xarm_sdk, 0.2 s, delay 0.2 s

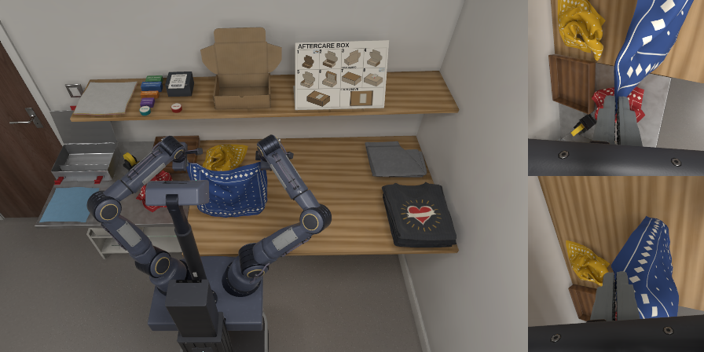R 418 -254 1255, 47 8 -88, -88 5 -46, 2. L 422 86 1256, 48 0 -88, -88 1 -48, 2. Base. Camera -703 -291 2449, 66 3 -75, 1 -100 -3
right.set_servo_cartesian([418.4, -254.4, 1254.8, -152.2, 5.2, -90.4])
right.set_gripper_position(15)
left.set_servo_cartesian([421.5, 86.0, 1256.0, -151.6, 0.2, -90.6])
left.set_gripper_position(18)
base.move(0.0, 0.0, 0.0)

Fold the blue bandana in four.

right.set_servo_cartesian([418.4, -254.3, 1254.9, -152.1, 5.1, -90.2])
right.set_gripper_position(25)
left.set_servo_cartesian([421.4, 86.1, 1256.1, -151.5, 0.2, -90.6])
left.set_gripper_position(11)
base.move(0.0, 0.1, 0.0)
